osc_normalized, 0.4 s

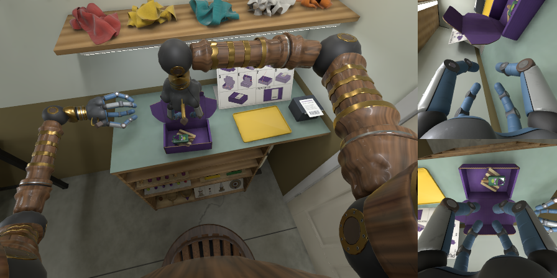R 599 22 1103, 29 1 -96, 68 71 21, 47, tips 0 -37 178, 30 0 178, 0 30 178, -30 0 178. L 733 275 988, 30 -90 -31, -88 -13 -46, 58, tips 0 39 179, 39 0 179, 0 -38 179, -39 0 179. Base. Head -7 57. Camera 107 -7 1643, 53 -7 -84, -13 -99 0

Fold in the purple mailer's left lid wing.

[0.068, -0.021, 0.081, -0.002, -0.010, 0.008, 0.54, 0.000, -0.003, 0.016, 0.058, 0.000, 0.026, 0.000, 0.058, 0.026, -0.060, 0.000, 0.023, 0.000, 0.000, 0.000, 0.000, 0.000, 0.000, 0.41, 0.000, 0.000, 0.000, 0.000, 0.000, 0.000, 0.000, 0.000, 0.000, 0.000, 0.000, 0.000, 0.000, 0.000, 0.000, 0.000, 0.000]
